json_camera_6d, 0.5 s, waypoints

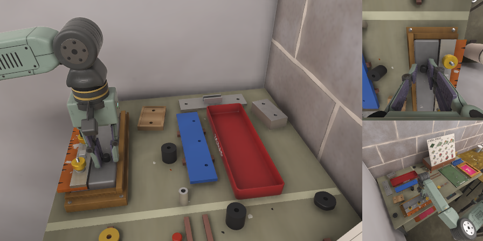R -160 72 625, 3 81 59, -99 10 -9, 23. Base. Camera 484, -3 -81 -59
{"arm": {"position": [-0.160, 0.072, 0.625], "rotation": [0.126, 0.581, -0.804, -0.992, 0.097, -0.085], "gripper": 0.023}, "base": [0.000, 0.000, 0.000]}

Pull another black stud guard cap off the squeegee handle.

{"arm": {"position": [-0.162, 0.052, 0.610], "rotation": [0.126, 0.581, -0.804, -0.992, 0.097, -0.085], "gripper": 0.020}, "base": [0.000, 0.000, 0.000]}
